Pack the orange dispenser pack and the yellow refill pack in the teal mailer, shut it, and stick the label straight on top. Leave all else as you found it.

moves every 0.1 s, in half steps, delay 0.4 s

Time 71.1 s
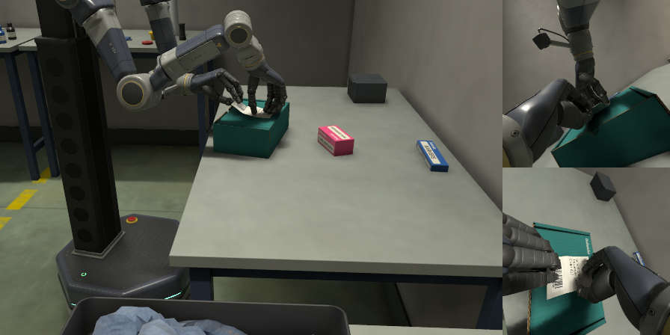C526 R509602548491599492578512562029t515524624i521568625m504568625r487570621l472572609e431587537 L492599557578558477445582516000t515461624i520449626m504449625r488454621l473451609e432599652

Lt500508500i500488500r500488501l499490500
Ri500503501 Lt500509501i501492499r500489501
Rm500503501 Li501494500r499491501l500492500
Lt500505501
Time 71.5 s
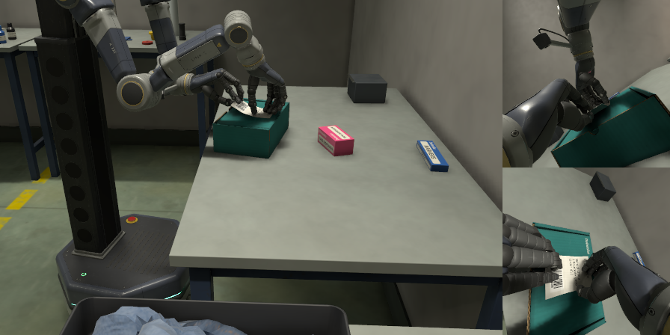C526 R509602548491599492578512562029t515524624i521568625m504568625r487570621l472572609e431587537 L492599557578558477445582517005t515466623i520448626m504444625r488450620l472446609e432599652

Rm500503501
Ri500503501 Lt500501500i500499500r500499500
L489498505
L473498510t501499500
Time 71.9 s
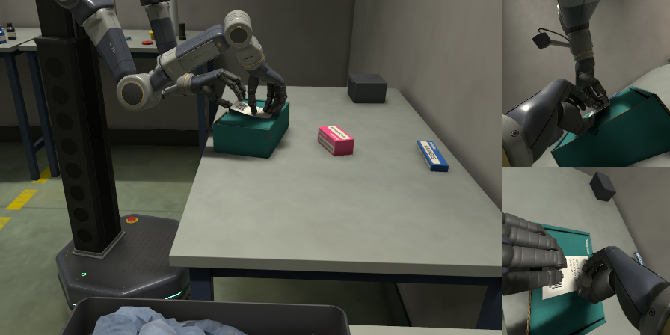C526 R509602548491599492578512562029t515524624i521568625m504569625r487570621l472572609e431587537 L492599557578558477445582516020t515474624i521439625m504438625r487438622l472436609e432599652

R494500502i500504501 L456496516t500496500
R491484501 L447494524t500494500
R478478507m501502501 L455490541t500505500i500489500m500489500r500490500l500490500
R459482514i500499500m501499500 L476484563t500509500i500488500m500488500l500488500
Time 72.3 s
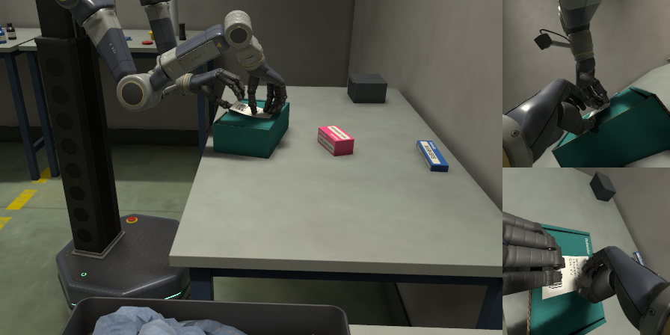C526 R509602548491599492578512562030t515524624i521568625m504569625r487570621l472572609e431587537 L489599558578558477445582517022t515475624i521438625m504438625r487437622l472435609e431599653

R453496516i500497499m500498499 L495480581r500490500
R467508512 L507476593r500495500
R483518506 L515476597
R492522503 L517476598
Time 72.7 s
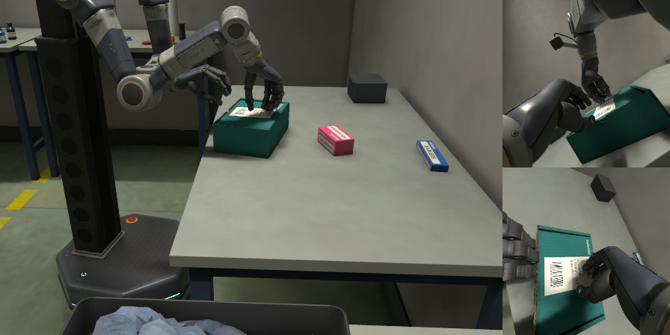C526 R504599549490599492578513562033t515524624i521572626m504572626r487570621l472572609e429588538 L481597567578558477445582517031t515476625i521430625m504430625r487430622l472428609e421601662

R498516501 L518478591
R498508501 L513480580
R496498500 L509484563
R493484500i500502501 L508488542
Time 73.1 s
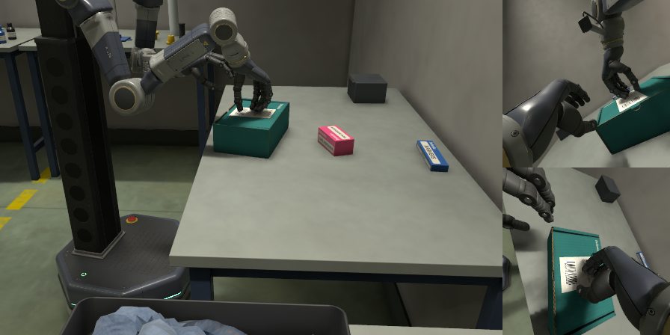C526 R499602551490599491578513562030t515524624i521569625m504570625r487570621l472572609e424591540 L483591588578558477445582517040t515481625i521426625m504426625r487425622l472423609e398596676

R482476505 L504494526
R460482511
R453498516
R467510512
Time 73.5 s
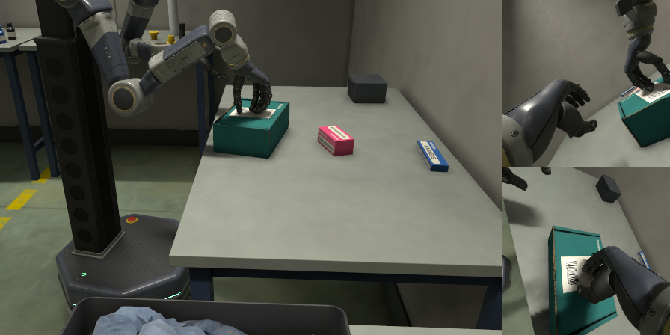C526 R499601551490599491578513562030t515524624i521569625m504569625r487570621l472572609e425591539 L486588602578558477445582517040t515481625i521426625m504426625r487425622l472423609e386590682

R482518505
R494522502 L500500500
R498516501
R497508499
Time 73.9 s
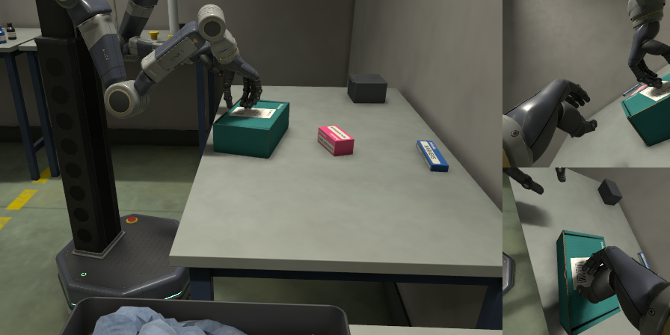C526 R491600554490599491578513562031t515524624i521570626m504569625r487570621l472572609e420594541 L486587603578558477445582517040t515481625i521426625m504426625r487425622l472423609e385589683

Ri500501500
hold
hold
hold
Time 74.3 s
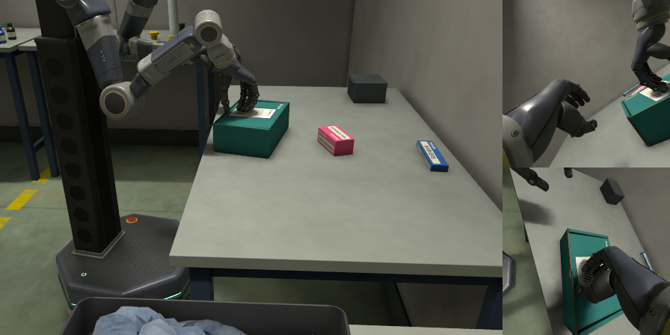C526 R491602554490599492578513562030t515524624i521569625m504569625r487570621l472572609e418595542 L486587603578558477445582516040t515481625i521426625m504426625r487425622l472423609e385589683

hold
Ri500502500 L496498498
Ri500502501
hold
Rm501500501
L500500500
R497506499
R497492499
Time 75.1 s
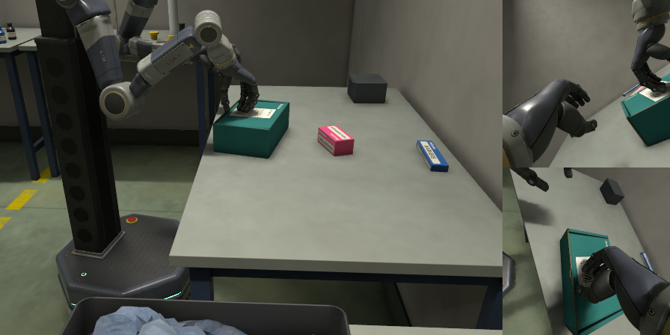C526 R491602554490599492578513562030t515524624i521569625m504569625r487570621l472572609e418595542 L486587603578558477445582516040t515481625i521426625m504426625r487425622l472423609e386590683

R496474498i500503500m499501500
R496452493i500501500m499500500
R488440484i500499500e529480475
R475442464
R462450441
R458458430e488482436
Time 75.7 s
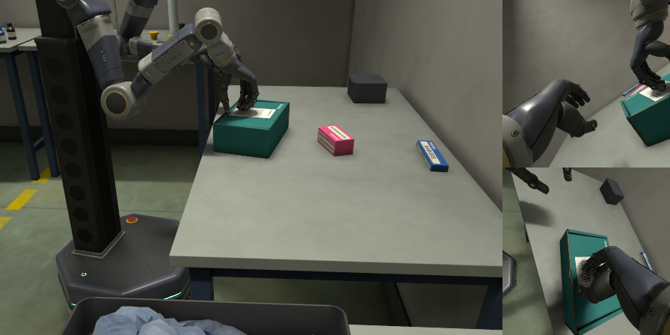C526 R490599553489599492577513562031t515524624i521571626m504569626r487570621l472572609e421593541 L486588603578558477445582517040t515481625i521426625m504426625r487425622l472423609e386590682

R457464425e469474406
R453470423e457470406
R454472427e453468419
R461474439e458470434
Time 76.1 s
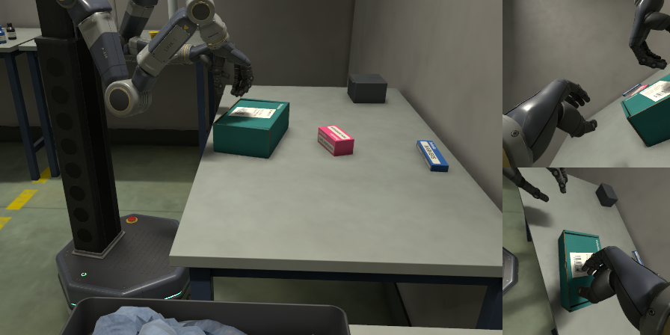C526 R484587544490599492578513562030t515524624i521569626m504569626r487570621l472572609e422589531 L486587603578558477445582516040t515481625i521426625m504426625r487425622l472423609e386590683

R468476449e466474450
R476482463e474480467
R484488475e482486479
R492494488
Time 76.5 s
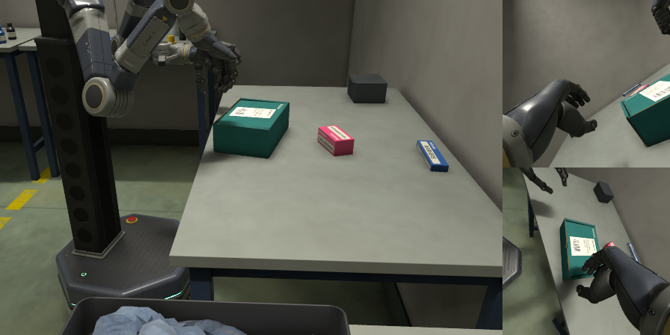C526 R475580527490599491578513562030t515524624i521569626m504569626r487570621l472572609e412583513 L486587603578558477445582517040t515481625i521426625m504426625r487425622l472423609e386590683

hold
hold
hold
hold
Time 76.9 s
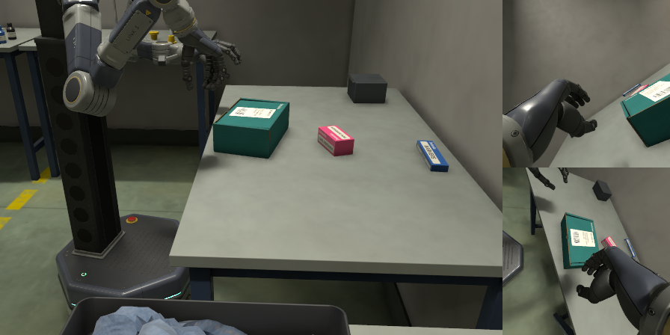C526 R470577519490599491578513562030t515524624i521569626m504569626r487570621l472572609e408580508 L486587603578558477445582517040t515481625i521426625m504426625r487425622l472423609e386590683

hold
hold
hold
hold
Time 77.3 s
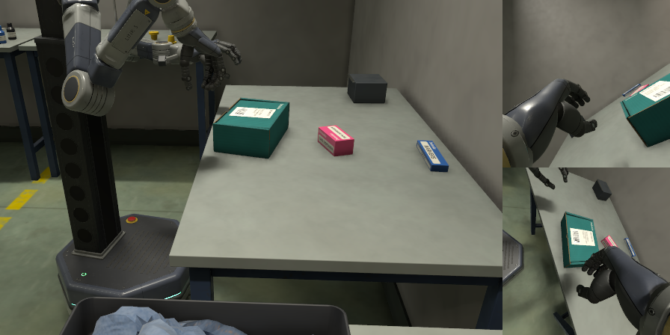C526 R470577519489599491577514562030t515524624i521569626m504569626r487570621l472572609e408580508 L486587603578558477445582517040t515481625i521426625m504426625r487425622l472423609e386590683

hold
hold
hold
hold
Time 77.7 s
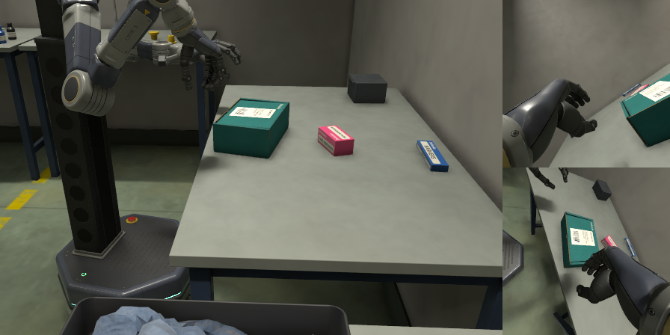C526 R470577519489599491577514562030t515524624i521569626m504569626r487570621l472572609e408580508 L486587603578558477445582517040t515481625i521426625m504426625r487425622l472423609e386590683

done
